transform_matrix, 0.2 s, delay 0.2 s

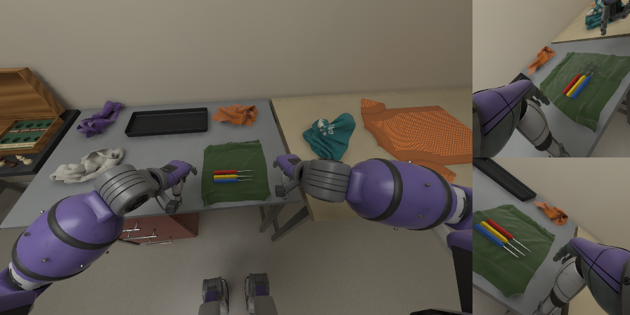R 366 -167 881, 0 0 -100, 100 3 0, 68, tips 15 -10 124, 15 102 125, 6 44 74, -10 40 66. L 367 129 882, 0 0 -100, -93 37 0, 64, tips 15 8 124, 15 -99 125, 6 -44 74, -10 -40 66. Base. Head -5 55. Camera 142 -6 1342, 57 -5 -82, -9 -100 0
right matrix: -0.034 0.999 -0.004 0.366 0.999 0.034 0.000 -0.167 0.000 -0.004 -1.000 0.881; gripper: 0.068; thumb: 0.015 -0.010 0.124; index: 0.015 0.102 0.125; middle: 0.006 0.044 0.074; ring: -0.010 0.040 0.066
left matrix: -0.373 -0.928 -0.001 0.367 -0.928 0.373 -0.003 0.129 0.003 0.000 -1.000 0.882; gripper: 0.064; thumb: 0.015 0.008 0.124; index: 0.015 -0.099 0.125; middle: 0.006 -0.044 0.074; ring: -0.010 -0.040 0.066
base: 0.000 0.000 0.000
head: -0.086 0.958

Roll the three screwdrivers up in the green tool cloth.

right matrix: -0.283 0.959 0.000 0.363 0.959 0.283 -0.002 -0.159 -0.002 -0.001 -1.000 0.878; gripper: 0.040; thumb: 0.015 0.010 0.125; index: 0.015 0.081 0.125
left matrix: -0.540 -0.842 0.000 0.363 -0.842 0.540 -0.002 0.121 0.002 -0.001 -1.000 0.878; gripper: 0.035; thumb: 0.015 -0.013 0.125; index: 0.015 -0.078 0.126
